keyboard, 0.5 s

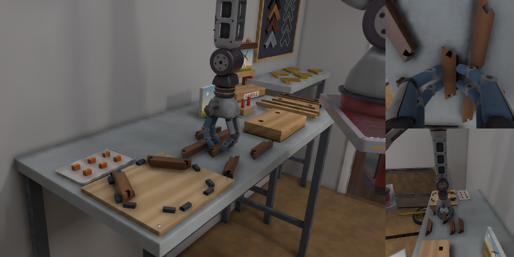R 105 405 976, 1 100 0, -81 1 58, 25, tips 18 -21 146, 18 21 146, -18 21 146, -18 -20 147. Base. Camera 1252, 2 35 94, 100 -5 0

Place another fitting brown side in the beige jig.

> r2 x19 thumb 0 11 -4 index 0 -15 -5 middle 0 -15 -5 ring 0 15 -6
